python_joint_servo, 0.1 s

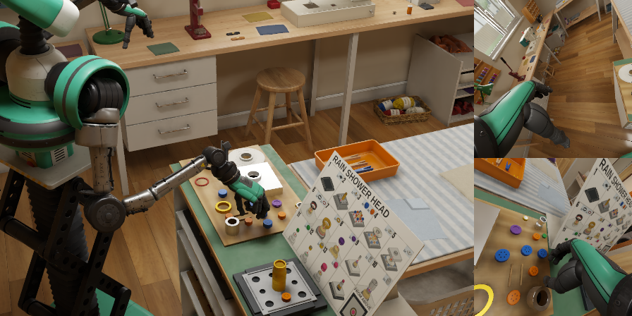R joints -24 13 33 123 0 -78 40, 280 -505 74, -1 0 -100, 49 -87 -1, 32, tips 15 23 125, 24 71 125, 7 70 125, -10 40 66, -22 39 60. L joints 77 36 -53 117 54 -108 62, 453 88 404, 0 0 -100, -100 0 0, 96, tips 15 12 123, 21 -106 124, 4 -106 125, -13 -107 122, -28 -104 102. Torso joints 390. Base. Camera -844 -1313 1189, 66 50 -56, 61 -80 0
right.servo_j([-0.420, 0.221, 0.571, 2.139, 0.005, -1.358, 0.700])
right.gripper.move(0.032)
right.move_thumb(0.015, 0.023, 0.125)
right.move_index(0.024, 0.071, 0.125)
right.move_middle(0.007, 0.070, 0.125)
right.move_ring(-0.010, 0.040, 0.066)
right.move_little(-0.022, 0.039, 0.060)
left.servo_j([1.337, 0.620, -0.918, 2.039, 0.946, -1.883, 1.077])
left.gripper.move(0.096)
left.move_thumb(0.015, 0.012, 0.123)
left.move_index(0.021, -0.106, 0.124)
left.move_middle(0.004, -0.106, 0.125)
left.move_ring(-0.013, -0.107, 0.122)
left.move_little(-0.028, -0.104, 0.102)
torso.move(0.390)
base.move(0.000, 0.000, 0.000)

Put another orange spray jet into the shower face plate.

right.servo_j([-0.414, 0.236, 0.477, 2.102, -0.064, -1.345, 0.823])
right.move_index(0.024, 0.070, 0.125)
right.move_ring(-0.010, 0.040, 0.065)
right.move_little(-0.021, 0.039, 0.060)
left.servo_j([1.339, 0.618, -0.918, 2.040, 0.947, -1.885, 1.078])
